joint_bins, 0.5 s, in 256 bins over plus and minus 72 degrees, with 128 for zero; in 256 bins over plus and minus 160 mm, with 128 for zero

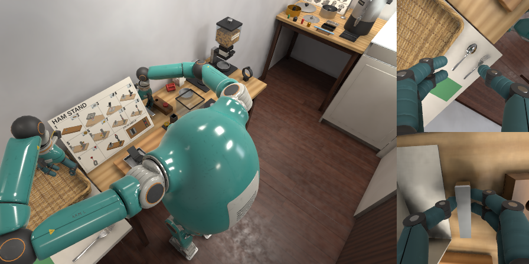R joints 76 42 -67 73 81 -78 134, 555 -144 32, 1 11 -99, 1 -99 -11, 14, tips 0 -15 145, 12 16 146, -12 17 146. L joints -10 104 44 123 -66 100 -102, 295 383 303, 1 0 -100, -79 -61 0, 44, tips 0 31 146, 12 -30 147, -12 -30 147. Torso joints 469. Base. Camera -301 387 1059, 40 -47 -79, -73 -68 4

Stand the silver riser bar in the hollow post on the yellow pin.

133 139 130 135 135 122 127 0 128 128 128 128 128 128 128 128 128 128 128 128 128 128 128 128 89 128 128 128 128 128 128 128 128 128 128 128 128 128
